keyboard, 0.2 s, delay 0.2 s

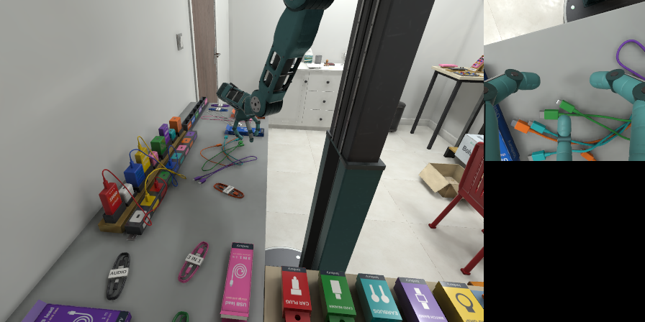R 43 527 1066, 23 97 -9, -75 11 -65, 66, tips 0 -40 148, 36 21 149, -36 21 149. Base. Camera 580, 1 53 85, 100 -1 0

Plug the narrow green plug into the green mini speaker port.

> d1 w1 z2
